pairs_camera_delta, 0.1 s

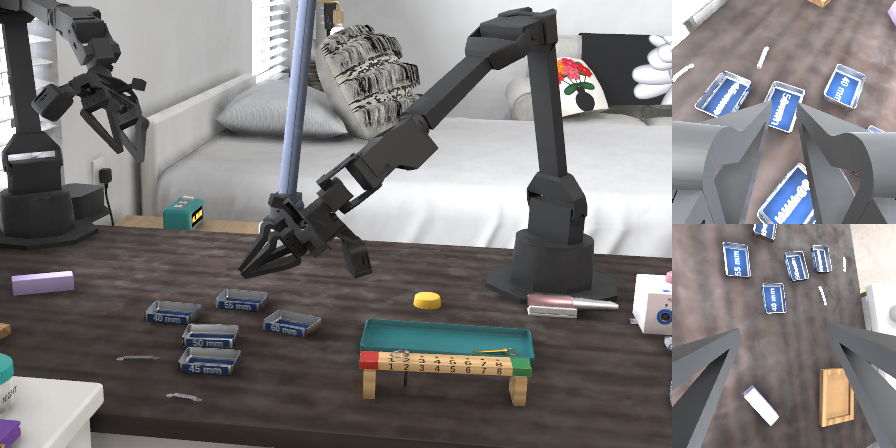R -307 -107 1338, 34 91 -22, -23 -14 -96, 66. L -115 61 1221, -76 65 -2, -26 -27 93, 19. Camera 1203, 2 -96 -26

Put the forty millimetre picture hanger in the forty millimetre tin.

R: position x=+0 y=+0 z=+0 rotation rx=+0.0 ry=+0.0 rz=+0.1 | L: position x=-23 y=+19 z=-2 rotation rx=+1.3 ry=+6.4 rz=-2.1
